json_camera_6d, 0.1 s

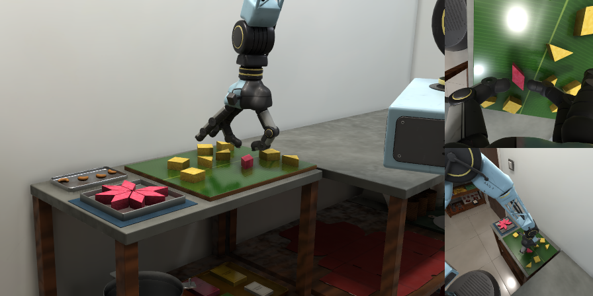R 61 -1 1368, -5 97 26, -84 -18 51, 30, tips 0 -28 158, 30 124 157, 0 25 160, -30 124 157. Camera 1174, 2 -97 -24
{"arm": {"position": [0.061, -0.001, 1.368], "rotation": [-0.543, 0.190, -0.818, -0.838, -0.180, 0.514], "gripper": 0.030, "thumb": [0.000, -0.028, 0.158], "index": [0.030, 0.124, 0.157], "middle": [0.000, 0.025, 0.160], "ring": [-0.030, 0.124, 0.157]}}

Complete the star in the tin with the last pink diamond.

{"arm": {"position": [0.066, 0.003, 1.374], "rotation": [-0.551, 0.193, -0.812, -0.833, -0.181, 0.523], "gripper": 0.029, "thumb": [0.000, -0.027, 0.158], "index": [0.030, 0.125, 0.157], "middle": [0.000, 0.025, 0.160], "ring": [-0.030, 0.124, 0.157]}}
